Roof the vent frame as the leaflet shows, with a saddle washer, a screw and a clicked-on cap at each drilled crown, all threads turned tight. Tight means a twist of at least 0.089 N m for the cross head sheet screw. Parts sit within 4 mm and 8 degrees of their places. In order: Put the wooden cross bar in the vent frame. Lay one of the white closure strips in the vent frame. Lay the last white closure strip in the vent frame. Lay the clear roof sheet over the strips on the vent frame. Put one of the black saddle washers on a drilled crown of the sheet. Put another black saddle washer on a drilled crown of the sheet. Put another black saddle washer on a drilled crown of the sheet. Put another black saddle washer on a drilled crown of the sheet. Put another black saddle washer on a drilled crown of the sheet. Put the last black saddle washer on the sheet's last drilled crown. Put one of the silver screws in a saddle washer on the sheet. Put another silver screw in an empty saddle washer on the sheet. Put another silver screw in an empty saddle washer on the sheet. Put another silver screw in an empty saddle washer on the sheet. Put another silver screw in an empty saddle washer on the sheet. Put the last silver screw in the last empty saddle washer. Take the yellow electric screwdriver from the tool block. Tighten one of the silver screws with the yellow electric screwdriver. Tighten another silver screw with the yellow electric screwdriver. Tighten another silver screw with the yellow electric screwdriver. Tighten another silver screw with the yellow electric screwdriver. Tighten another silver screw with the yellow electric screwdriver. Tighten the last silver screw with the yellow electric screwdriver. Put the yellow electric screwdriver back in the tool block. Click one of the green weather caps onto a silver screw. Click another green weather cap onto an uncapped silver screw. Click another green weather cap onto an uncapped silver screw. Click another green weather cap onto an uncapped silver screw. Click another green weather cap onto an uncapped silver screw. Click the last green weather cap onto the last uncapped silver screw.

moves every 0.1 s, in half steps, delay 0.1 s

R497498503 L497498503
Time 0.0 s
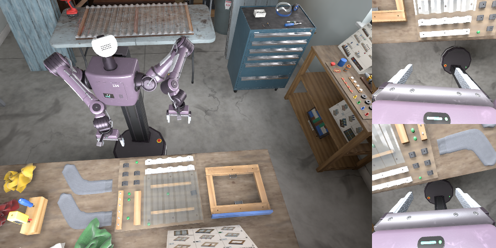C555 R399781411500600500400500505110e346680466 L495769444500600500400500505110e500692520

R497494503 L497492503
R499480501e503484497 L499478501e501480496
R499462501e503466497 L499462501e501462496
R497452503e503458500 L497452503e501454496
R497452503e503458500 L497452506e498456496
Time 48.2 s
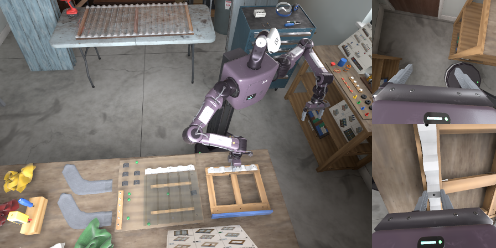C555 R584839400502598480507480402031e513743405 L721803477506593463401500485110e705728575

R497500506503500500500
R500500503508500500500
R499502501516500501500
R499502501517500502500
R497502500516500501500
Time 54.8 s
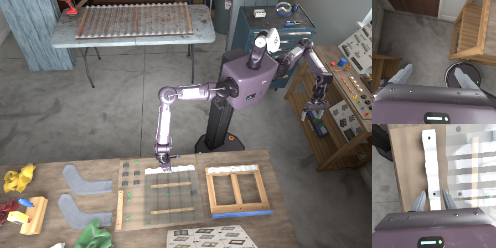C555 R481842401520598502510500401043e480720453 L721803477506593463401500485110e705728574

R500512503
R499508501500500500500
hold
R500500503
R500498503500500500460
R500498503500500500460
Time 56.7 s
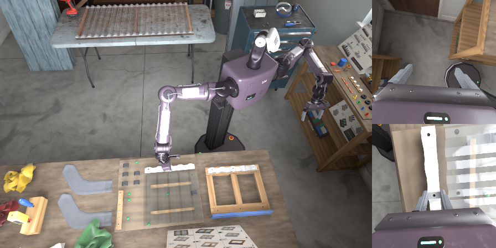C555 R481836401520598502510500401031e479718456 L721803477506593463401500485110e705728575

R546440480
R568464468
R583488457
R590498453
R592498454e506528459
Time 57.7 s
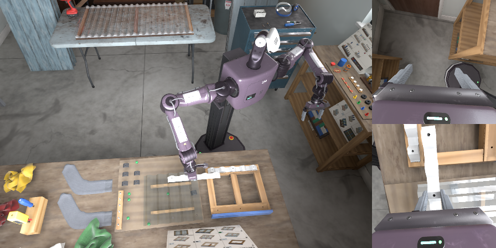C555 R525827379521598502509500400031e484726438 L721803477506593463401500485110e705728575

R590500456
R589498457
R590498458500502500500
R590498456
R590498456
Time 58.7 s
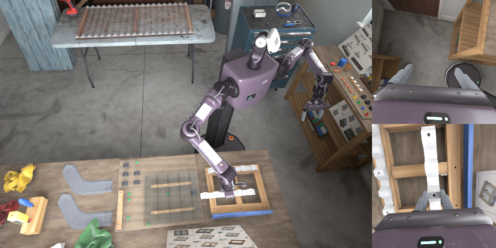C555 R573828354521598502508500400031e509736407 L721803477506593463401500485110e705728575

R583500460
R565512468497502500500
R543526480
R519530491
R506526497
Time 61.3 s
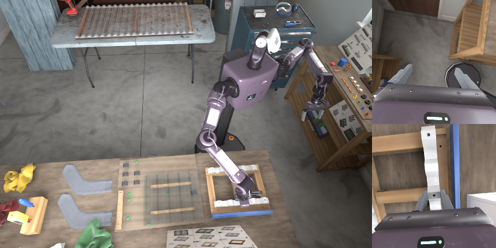C555 R591834345521598501508499400031e530742397 L721803477506593463401500485110e704728575

R495502479483500495500
R493504472476502494500
R495504470474502495500
R496506480483500498500
R497508492493500499500
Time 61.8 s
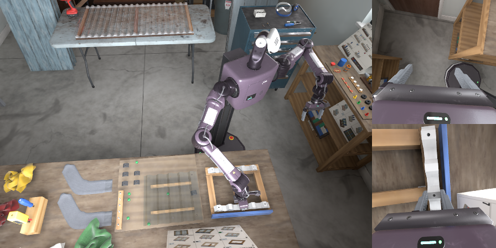C555 R590835339524596484506482402031e525743400 L721803477506593463401500485110e704728575

R497508500
R496506502
R494502500
R493500502
R496500502499500501500
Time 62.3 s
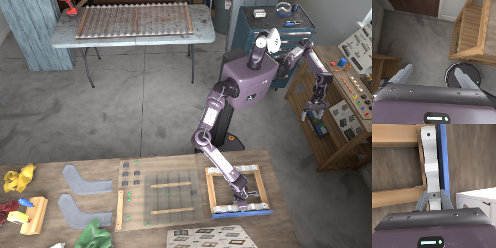C555 R589837338524596483506481402031e524744400 L721803477506593463401500485110e705728575

R499504501499500504500
R499504504
R499502504
R499500504501500501500
R500500506504500501500
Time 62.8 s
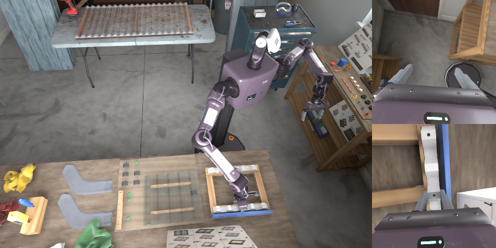C555 R589838339522596482507480402031e524744400 L721803477506593463401500485110e705728575

R500500503508500500500
R499500501514500499500
R500502500516500501500
R499502499516500501500
R499502499516500501500
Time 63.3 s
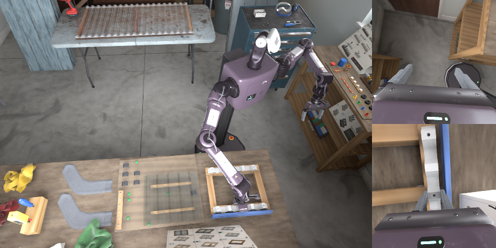C555 R589839338521597493507492401031e530744398 L721803477506593463401500485110e705728575

R499502499513502501500
R500500500507502501500
R499500501
hold
hold
hold
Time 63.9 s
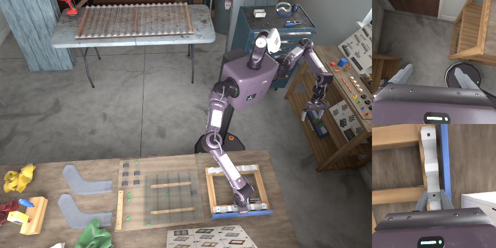C555 R589839338521598501507500400031e538745396 L721803477506593463401500485110e704728575

hold
hold
hold
R499500504500500500510
R499500504500500500504
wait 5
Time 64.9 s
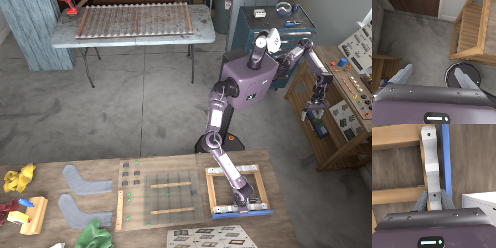C555 R589840338521598501507500400035e538745396 L721803477506593463401500485110e705728575

hold
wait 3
R499496501
hold
hold
hold
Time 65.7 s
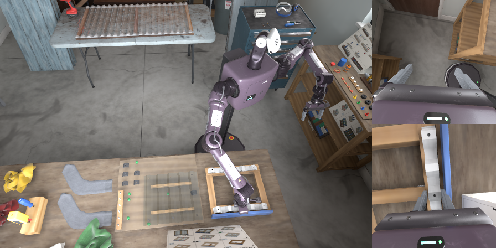C555 R589839338521598501507500400035e537745396 L721803477506593463401500485110e704728575

R499488501 L493502490501498501460
R499474501 L485506478503498503460
R499462501 L474512457504496504460
R500458503500502500531 L464518439506494505500
R506468505503512500500 L456522424507492507500
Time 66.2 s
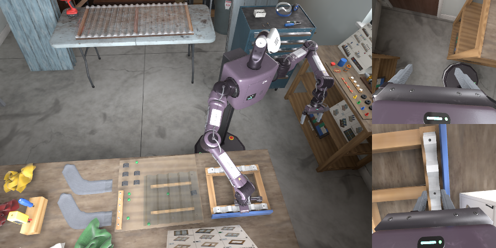C555 R590833338521598501507499400035e536743396 L717806470504594466402498482109e710728569

R512484511507522501500 L453524415507490510464
R516494515509530503500 L452524414507490510500
R520498516509532503500e518498495 L450524416507492510500
R519498518509532503500 L452524417507492510500e525504370
R520496516509532503500 L450524416509490508500e513506368
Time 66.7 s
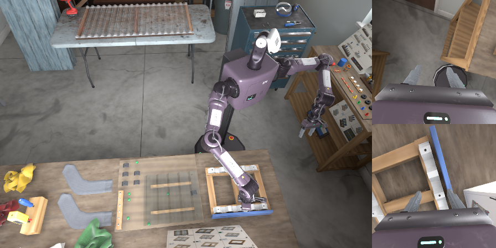C555 R594830341519598503483506402066e536741396 L705813446498596473404491473066e725730538

R519498518510534504500 L452522414507490507500
R520498516510534504500 L450524416506492508500
R520498516509532503500 L452522414507492510500
R519498518510532501500 L450524416507490510500
R521498519510532501500e524500495 L450522416507490510500
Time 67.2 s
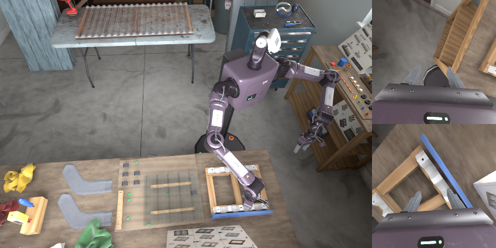C555 R600830345518598506450514415066e541743395 L690821419491598482408485463066e723735499

R522498518509532503500e524494495 L452522414506492508500
R522496515509532503500e524496495 L453524415506492508500e443512400
R520498516509534503500e521496498 L453524418507490510500
R522496518509534503500e525500496 L456520421506492508500
R522496518509532503500e524498498 L459518432505494507500
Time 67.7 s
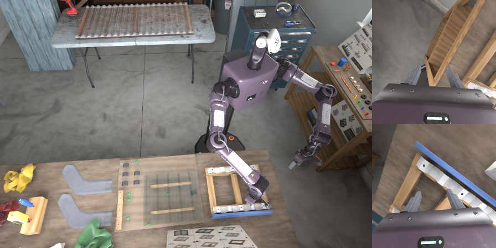C555 R606830349518598508427519434066e543742394 L679827398485598488413481455066e711738478

R518498516509528503500e524496498 L471512452504494504500
R516496515507524501500e523500496 L483508474503496503500
R510496512504514501500 L494502489
hold
hold
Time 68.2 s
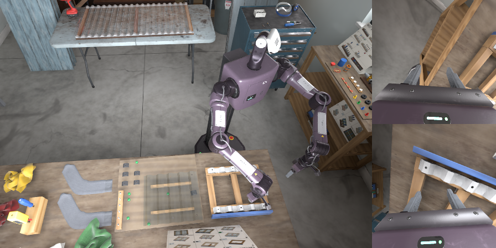C555 R610830351518598511415521451066e546741394 L673830388482598490415479451066e699740465

hold
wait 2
L502498504
R502498504 L503498506
hold
hold
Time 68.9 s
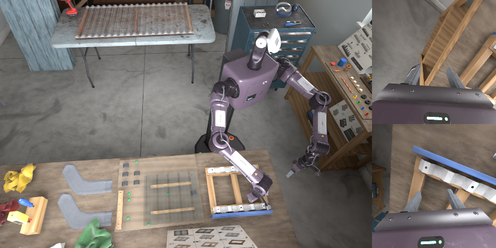C555 R610830351518598511415521451066e546741394 L673830388482598490415479451066e699740465

hold
R499498504 B499497498
B496488492
B492476485
B488464477
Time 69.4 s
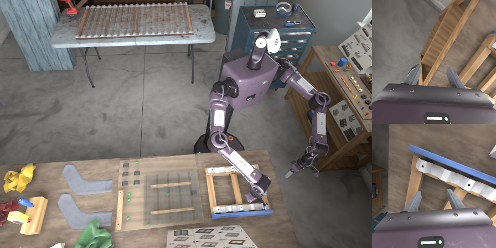C555 R603830351517598510414520453066e538741394 L667830386481598490414479453066e693740462

B485455471
B482449467
B481447465
B482449466
L506500505 B483453469
